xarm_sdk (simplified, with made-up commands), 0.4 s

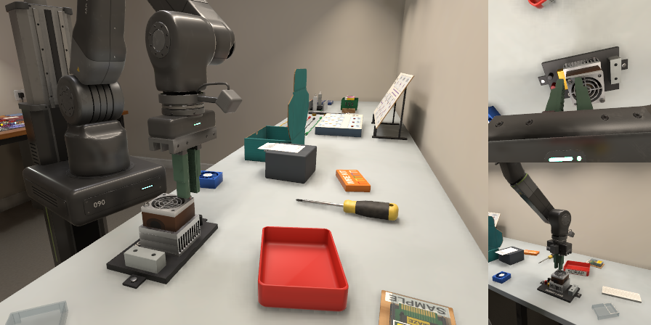R 479 -65 902, 0 0 -100, 19 -98 0, 16. Camera 853 -383 1089, -60 75 -29, 78 62 -1
arm.set_servo_cartesian([478.9, -64.6, 901.8, -180.0, 0.0, 11.0])
arm.set_gripper_position(121)

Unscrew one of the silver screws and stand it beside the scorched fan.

arm.set_servo_cartesian([479.0, -65.3, 895.3, -180.0, -0.1, 11.0])
